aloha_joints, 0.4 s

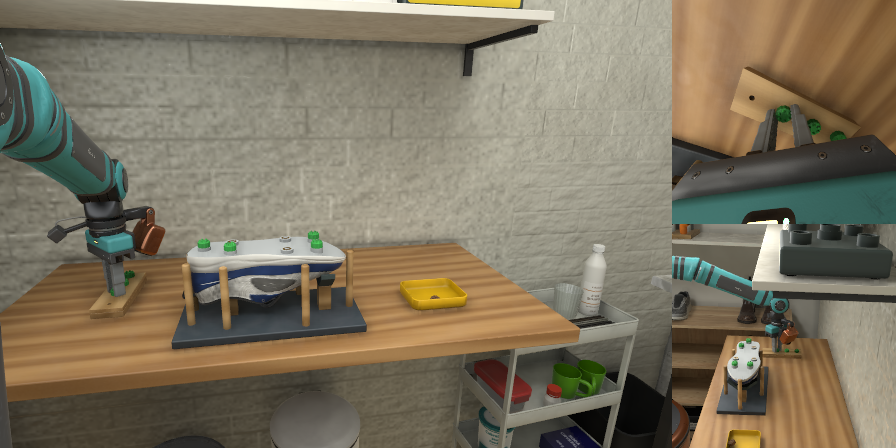R joints -22 9 103 0 68 57, 675 253 33, 0 0 -100, 56 83 0, 20. Camera -71 -269 398, 96 8 -27, 9 -100 1
[-0.391, 0.154, 1.796, 0.002, 1.192, 0.989, 0.18]

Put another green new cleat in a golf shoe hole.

[-0.380, 0.133, 1.762, 0.000, 1.249, 0.814, 0.00]
